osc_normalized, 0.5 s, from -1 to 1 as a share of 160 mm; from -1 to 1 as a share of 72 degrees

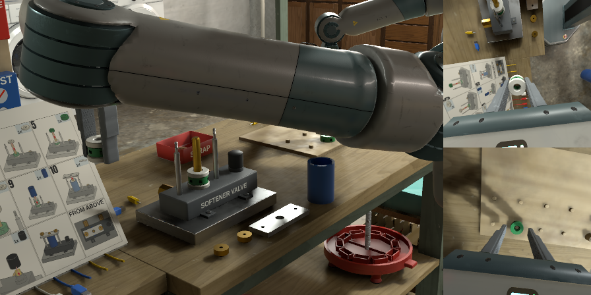R 625 -375 48, 0 0 -100, -1 -100 0, 60. L 550 399 217, 0 0 -100, -100 0 0, 43. Base. Camera -238 949 538, 65 -69 -32, -74 -68 -4

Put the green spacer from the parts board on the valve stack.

[-0.005, 0.002, -0.059, 0.000, 0.000, 0.000, 0.07, 0.000, 0.000, 0.000, 0.000, 0.000, 0.000, 0.48, 0.000, 0.000, 0.000]
